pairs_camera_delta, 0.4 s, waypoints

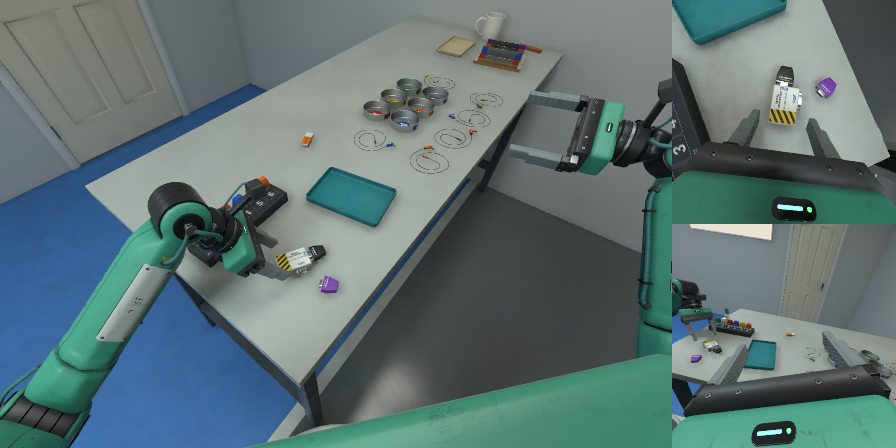R 321 -169 533, -86 -33 38, 45 -84 29, 110. L -115 65 608, 50 39 77, 38 70 -60, 70. Camera 1352, 0 -65 -76

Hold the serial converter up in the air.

R: position x=+0 y=+0 z=+0 | L: position x=+10 y=+15 z=+26 rotation rx=+0.0 ry=+0.0 rz=+0.0
